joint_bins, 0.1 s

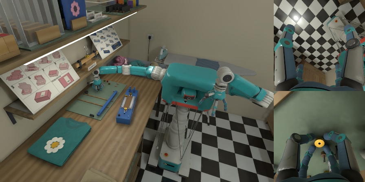R joints -29 74 43 53 -108 93 -69, 103 -838 842, -1 -1 -100, -97 -24 1, 30, tips 0 -22 123, 22 0 123, 0 22 123, -22 0 123. L joints 106 47 -53 94 -66 115 -11, 399 131 1164, 1 0 -100, 0 -100 0, 126, tips 0 73 123, 73 0 123, 0 -73 123, -73 0 123. Torso joints 384. Base. Camera 1228 -87 1773, -78 -24 -58, -32 95 4

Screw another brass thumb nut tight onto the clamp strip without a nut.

128 128 128 128 128 128 128 43 128 130 128 126 128 128 128 126 128 130 128 128 128 128 128 128 128 128 128 255 128 128 128 128 128 128 128 128 128 128 128 128 128 128 128 128
